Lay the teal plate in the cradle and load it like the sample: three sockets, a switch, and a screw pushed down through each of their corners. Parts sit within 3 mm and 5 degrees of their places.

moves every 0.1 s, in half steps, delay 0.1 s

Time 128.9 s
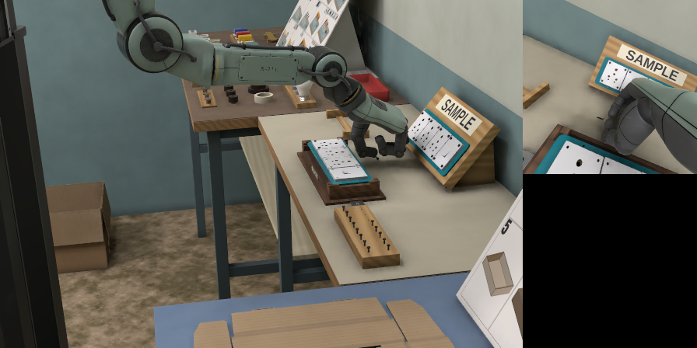C521 R553653668497597524599500511000t522543629i524569630m508552589r486549579e448575617

R501514512
R500512504
hold
hold
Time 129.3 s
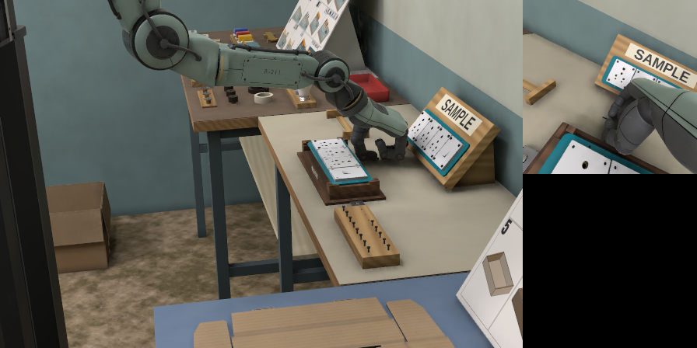C521 R553655670497597524599500514000t522543629i524569630m508552589r486549579e450574618

hold
Rt500502499i500498500
Rt500505499i501495500
Rt500505500
Ri501495500
Rt500499500i499500500
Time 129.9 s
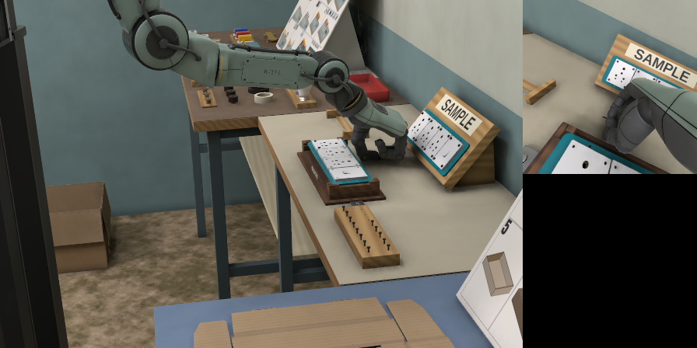C521 R553655670497597524599500513000t522547628i525565631m508552589r486549579e450574618

Rt500501498i500498498m500500499r500500499
Rm500500497r500500497
Rt500502499i500497499m500500496r500500496
Rm500500496
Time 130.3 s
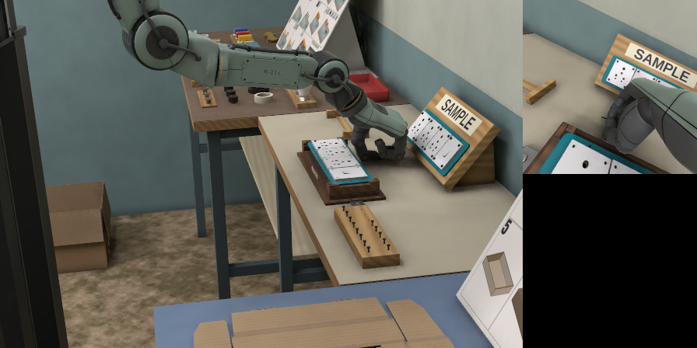C521 R553655670497597524599500513000t522547628i525565630m508552587r486549577e450574618

Rm500500497r500500497
Rm500500497
R500494500
R500488500
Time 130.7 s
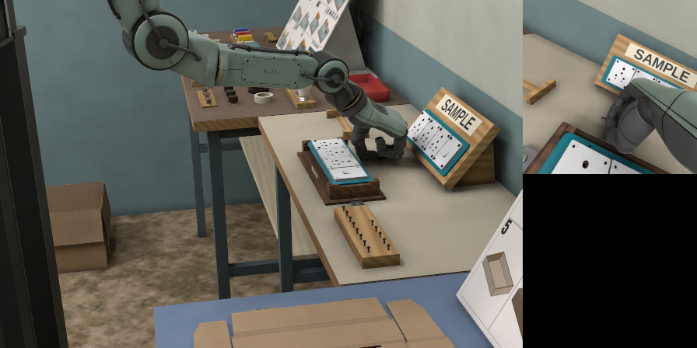C521 R553655670497597524599500513000t522546629i525564631m508552583r486549574e449574618

R501484498
R500484500
R500486500
R500486500
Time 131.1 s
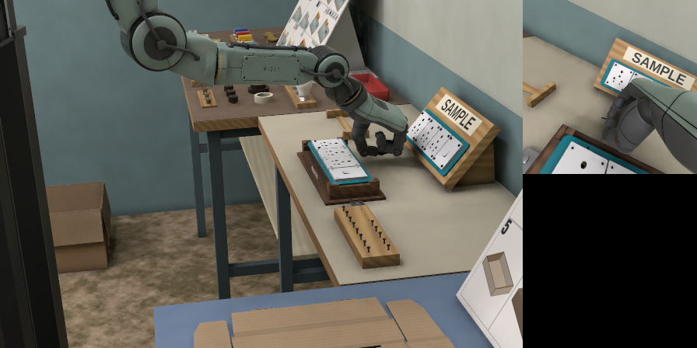C521 R553652670497597524599500513000t522546629i525564631m508552583r486549574e448575617

R500490500
R500496500
hold
hold
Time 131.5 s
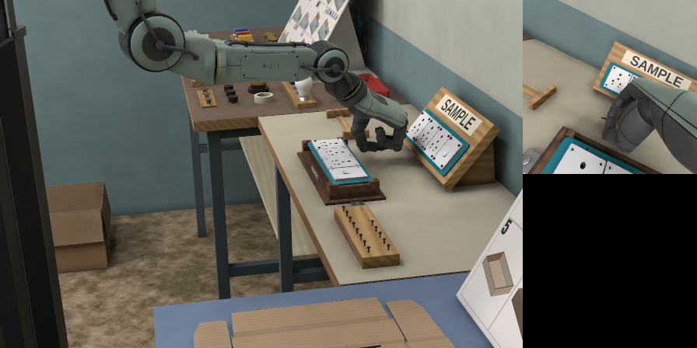C521 R553650670497597524599500513000t522546629i525564631m508552583r486549574e448575617

R500466500
R499432497498500499500
R490426480489500499500
R479440461479498498500
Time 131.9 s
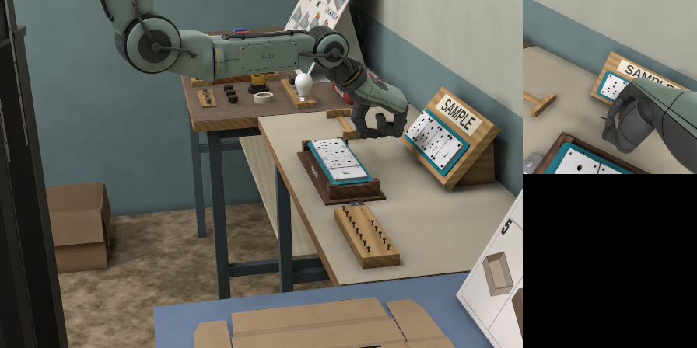C521 R553641669497597523599500513000t522546629i525564631m508552583r486549574e446575617

R473464447472498498500
R468488438466500497500
R467500435464500496500
R465502434464500496500
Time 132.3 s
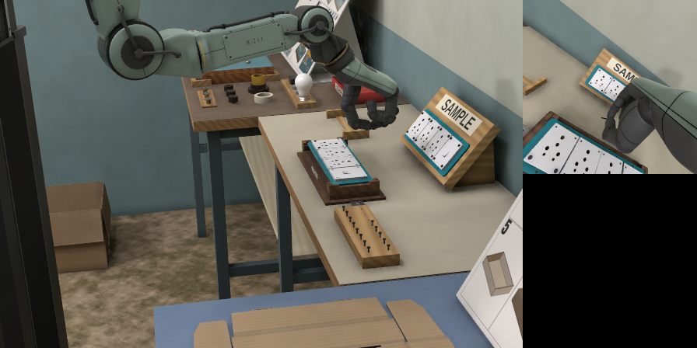C521 R546634654501600498599499514000t522547629i525564631m508552583r486549574e437578614

R466504432463500498500
R466502432463500498500
R467502435462500495500
R465504434462500495500
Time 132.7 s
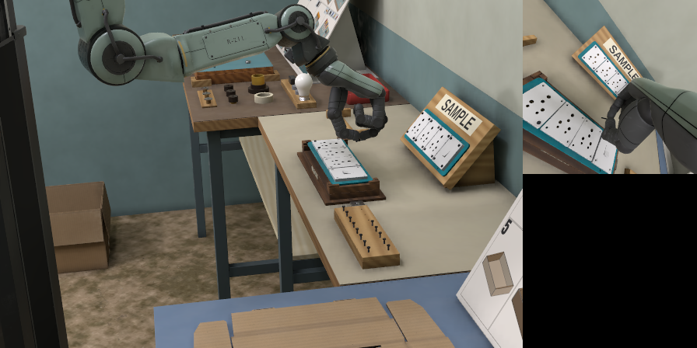C521 R539635639504596472599500514000t522547629i525564631m508552583r486549574e429579611

R466504432464500496500
R466504432464500496500
R465504434462500495500
R469506436464500496500
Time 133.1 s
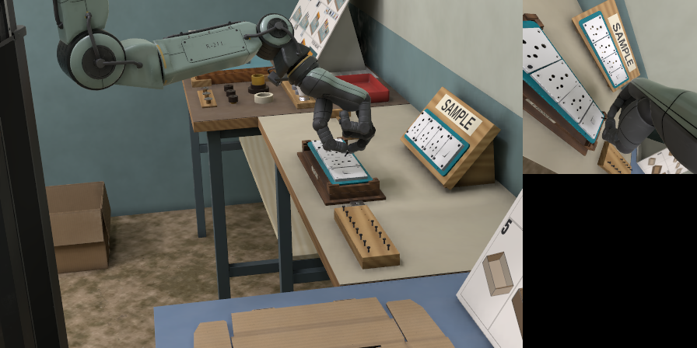C521 R533635625507587450599500514000t522547628i525564631m508552583r486549574e423579608

R472512444469500496500
R476518453475500497500
R485526471483500498500
R492532485491500500500
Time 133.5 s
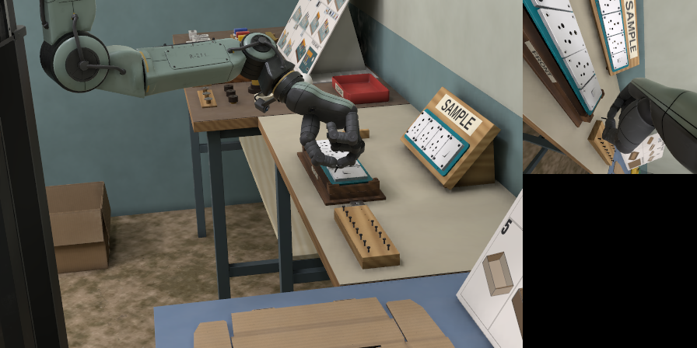C521 R527637612510574434599500514000t522547628i525564631m508552583r486549574e417579605

R498534495496500500500
R500532500
R500518504
R499504506
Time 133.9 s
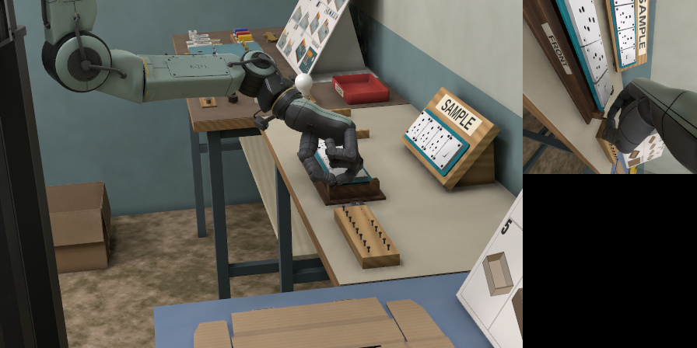C521 R527644611510572431599500514000t522547628i525564631m508552583r486549574e418579605

R499498506
R498498508
R499498506
R500498504504500500500
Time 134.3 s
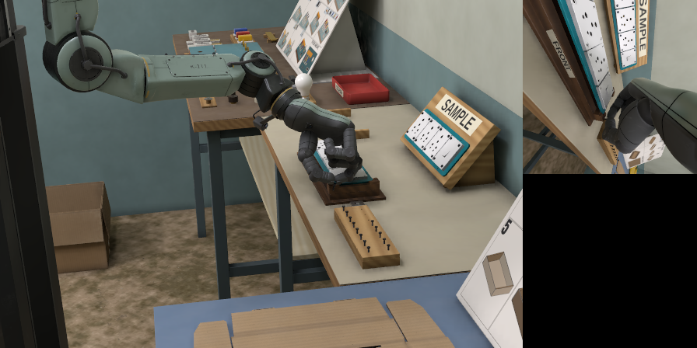C521 R527644613510572431599500514000t522547628i525564631m508552583r486549574e418579605

R499498502513500502500
R499498497521500503500
R500500496527500504500i500499499r500501499
R501500498531500504500
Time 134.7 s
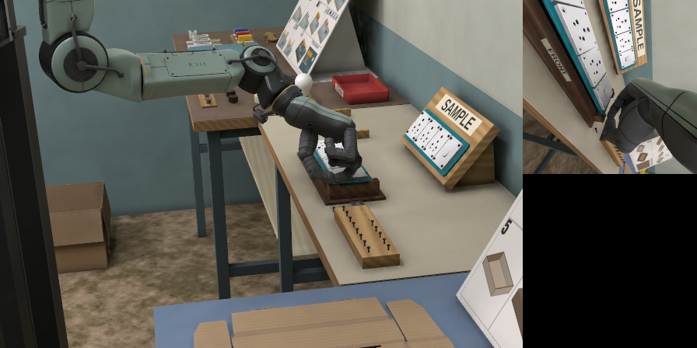C521 R527644613508581442599500514000t522547628i525563630m508552582r486549573e415579604

R501498498528500502500
R501498498521500502500
R501498498513500502500
hold
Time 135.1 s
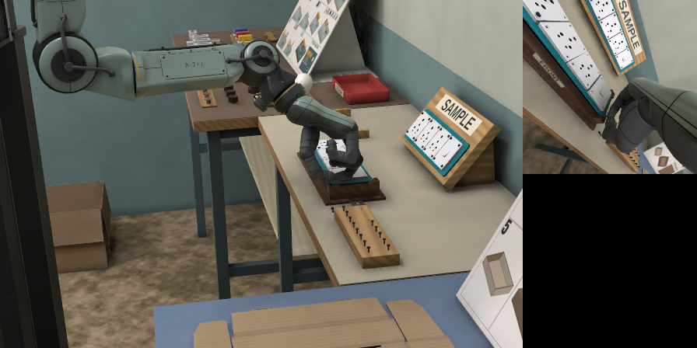C521 R527644614506590456599500514000t522547628i525564630m508552582r486550573e413579604

hold
hold
R499498497
R500496496
R499492497
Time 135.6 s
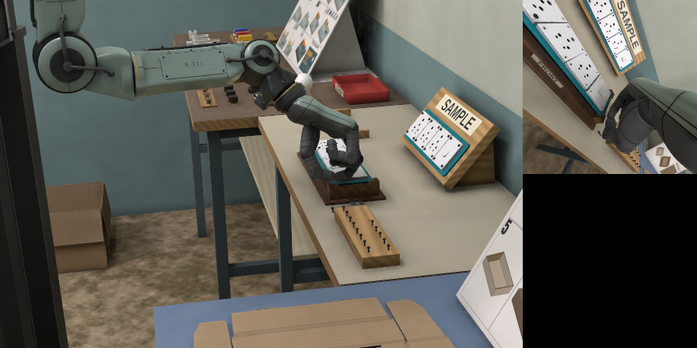C521 R527644613506590457599500514000t522547628i525564630m508552582r486550573e413579604

R501486498
R500482500
R500482500
R500488500
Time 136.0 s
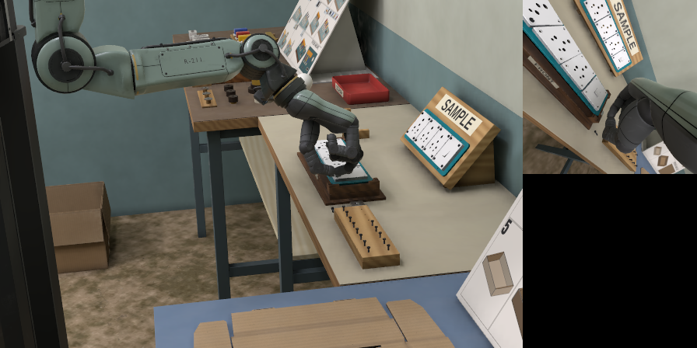C521 R527640613506590457599500514000t522547628i525564630m508552582r486550573e412579604

hold
hold
R500488491508502502500
R497478483517506502500t500501500i500501500m500500502r500499502
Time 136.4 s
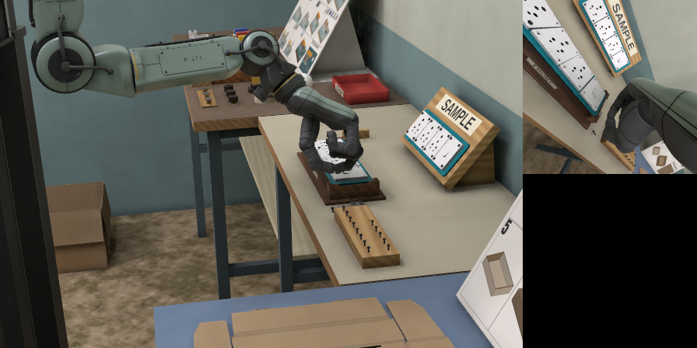C521 R527640613506590457599500514000t522547628i525564630m508552582r486550573e412579604

R496486476523508502500t500498500i499503500m500499504r500499505
R496502471527508504500t500496500i499505500m500500506r500499506
R496514467528508502500m499501505r500499505
R496520467529508501500m500500503
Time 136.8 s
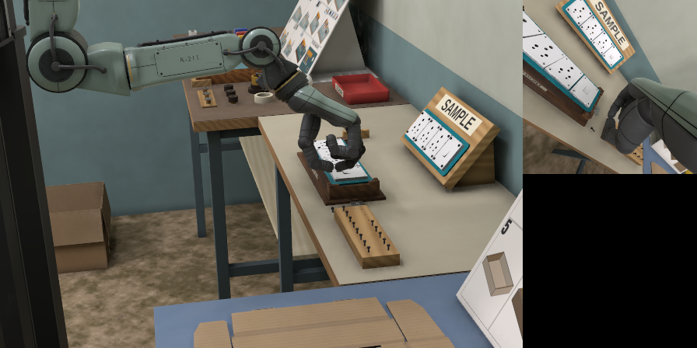C521 R526639607501597477600500508000t522544628i524568630m508552588r486548579e409579606

R495526469529508501500m500500501r500500501
R496530471529510501500
R498534477522508500500
R499536484513504500500
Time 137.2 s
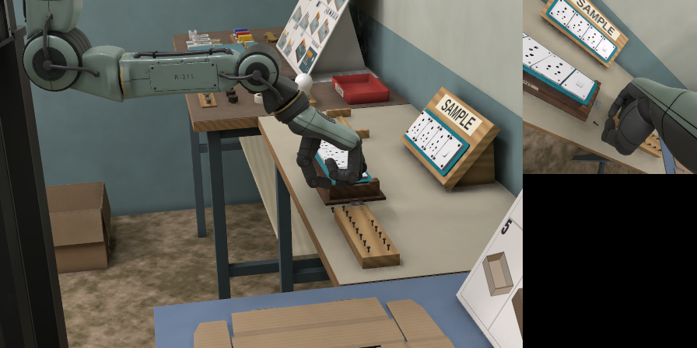C521 R525645602500600498600500502000t522544628i524569630m508552589r486548580e410579608

R499524493
hold
hold
R498500499
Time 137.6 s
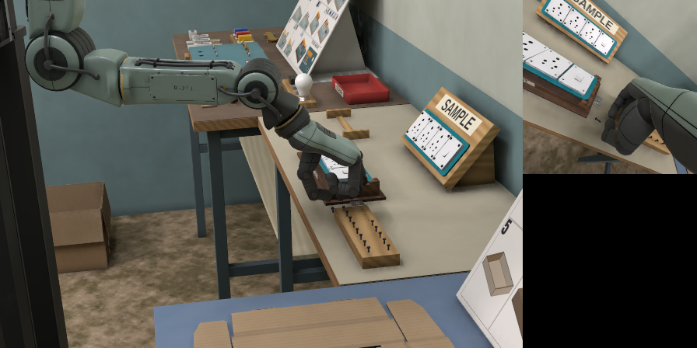C521 R525648601500600500600500501000t522544628i524569630m508552589r486548580e410579608

R499502502500502500500
R499504511500504500500
R499508520500506500500
R500510522500506500500
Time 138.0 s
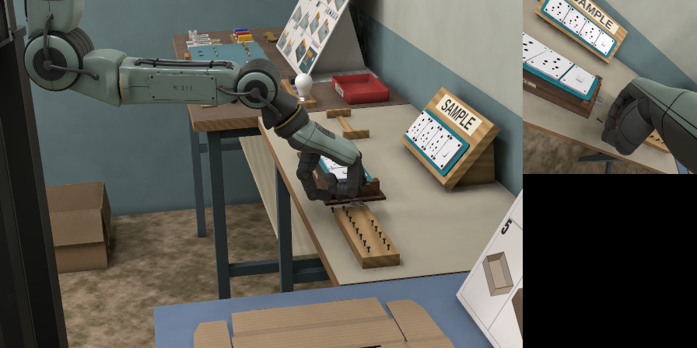C521 R524649603500600500600500498000t522544628i524569630m508552589r486548580e410579608

R499514520500506500500
R499518511
R500522504
R502518501
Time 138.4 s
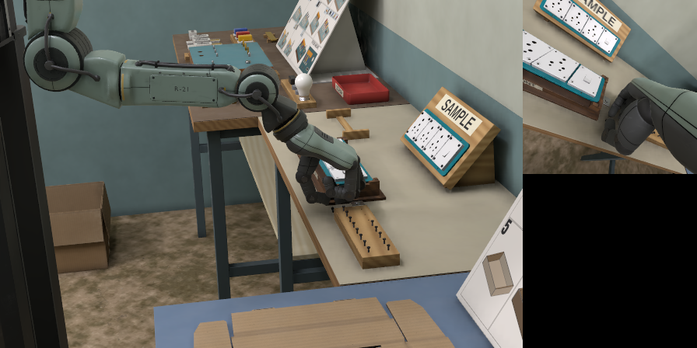C521 R524653606500600500600500496000t522544628i524569630m508552589r486548580e410579607

R500514500
hold
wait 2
Rt500503500i500497500
Rt500505500i500495500
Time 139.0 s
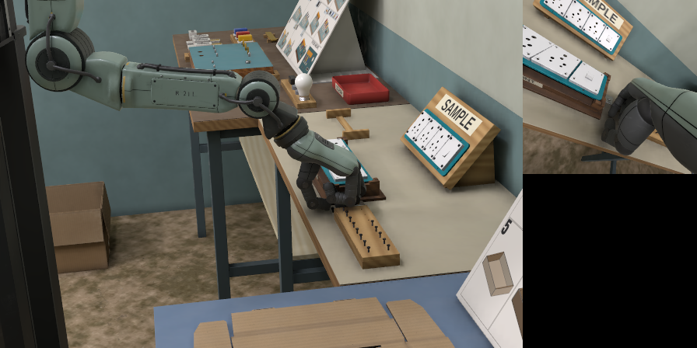C521 R524655606500600500600500496000t522544628i524569630m508552589r486548580e410579607

hold
Rt500503501i500496500
Rt500499500i500499500
Rt501501499i501498499m500500497r500500497
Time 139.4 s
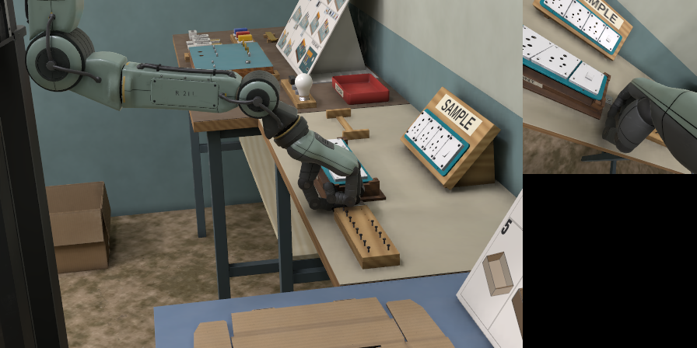C521 R524655606500600500600500496000t522547629i525565631m508552589r486548580e410579607

Rm500500496r500500496
Rt500503499i500497499m500500496
Rm500500497r500501497
Rm500500497r500501497
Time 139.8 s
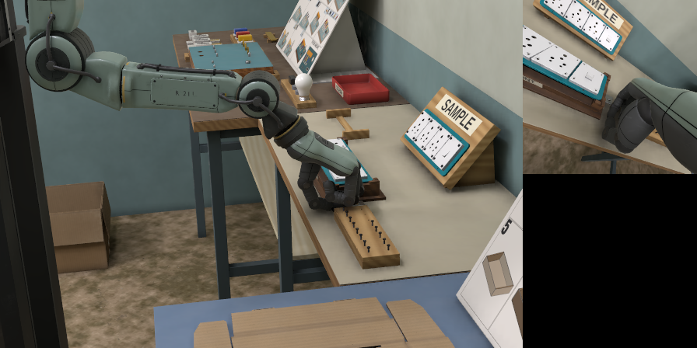C521 R524655606500600500600500496000t522547629i525565631m508552585r486548576e410579607

R500498500
R500492500
R500486500
R500484500
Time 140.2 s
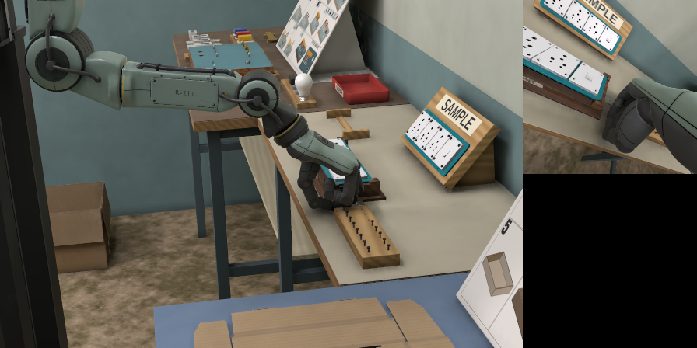C521 R524654606500600500600500496000t522547629i525564631m508552583r486549574e410579607

R500484500
R500484500
R501488498
hold
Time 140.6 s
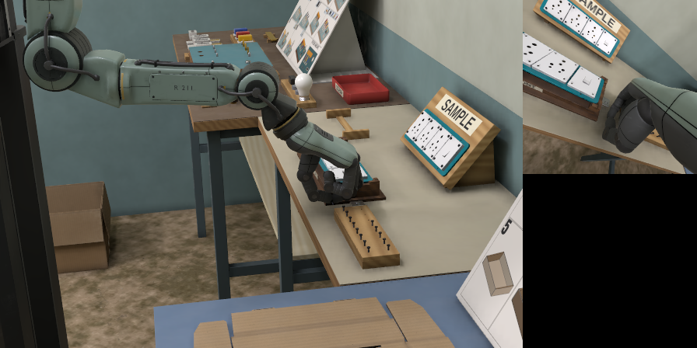C521 R524650606500600500600500496000t522547629i525564631m508552583r486549573e409579607

R500498500
hold
hold
R518498500500482500500
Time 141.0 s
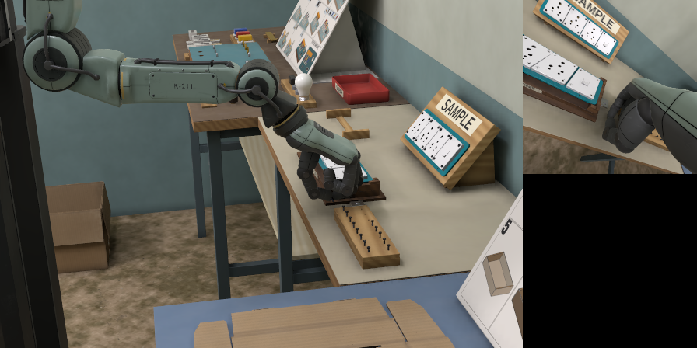C521 R524650606500600500600500496000t522547629i525564631m508552583r486549573e409579607

R535494501500462500500
R544492501500454500500
R547496500502452501500
R549498500502450501500
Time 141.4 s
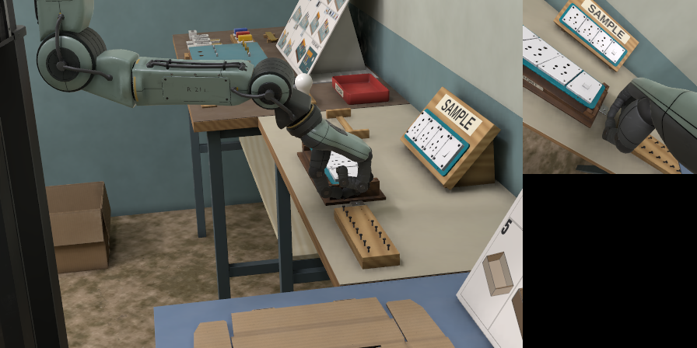C521 R532649606500600500597500523000t522547629i525564631m508552583r486549573e421579606

R551498500500444500500
R553500501501440498500
R557502501501438498500
R555502500500440500500
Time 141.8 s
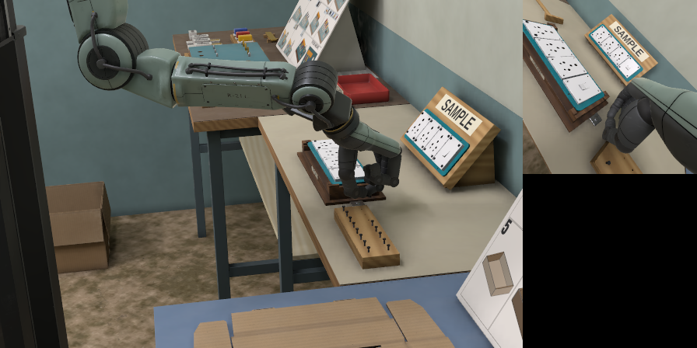C521 R541649607500600500582500557000t522547629i525564631m508552583r486549573e436578603

R551502500502446501500
R545506500502452501500
R538506501500460500500
R529506501500468500500
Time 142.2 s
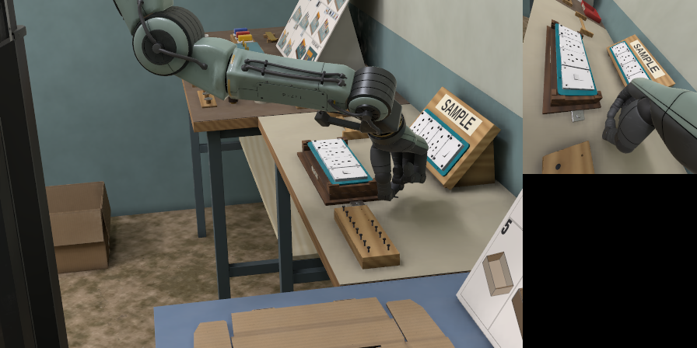C521 R553650607500600501552500586000t522547629i525564631m508552583r486549573e461570597

R521508502500476500500
R518510500500482500500
R513514500500486500500
R509516500500490500500
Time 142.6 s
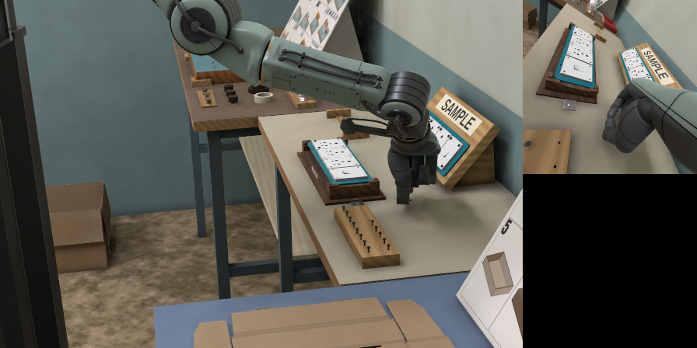C521 R558653607500600501532500595000t522547629i525564631m508552583r486549573e478560593

R504514500500494500500
hold
hold
hold
